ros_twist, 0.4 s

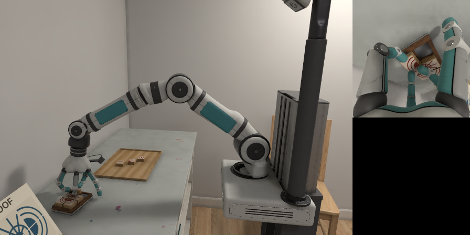R 741 114 39, 13 9 -99, 14 98 11, 33, tips 0 -26 133, 94 -30 143, 14 19 133, -14 19 133, -93 -30 143. Base. Camera 221 977 566, 13 -96 -24, -99 -14 1

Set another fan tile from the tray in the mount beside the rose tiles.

twist: {linear: {x: -0.004, y: -0.004, z: -0.006}, angular: {x: 0.00, y: 0.03, z: 0.00}}
gripper: {position: 0.017}
thumb: {thumb_x: 0.000, thumb_y: -0.006, thumb_z: 0.004}
index: {index_x: 0.000, index_y: 0.000, index_z: 0.000}
middle: {middle_x: -0.002, middle_y: 0.006, middle_z: 0.002}
ring: {ring_x: -0.001, ring_y: 0.005, ring_z: 0.004}
little: {little_x: 0.000, little_y: 0.000, little_z: 0.000}
cmd_vel: {linear: {x: 0.000, y: 0.000}, angular: {z: 0.000}}
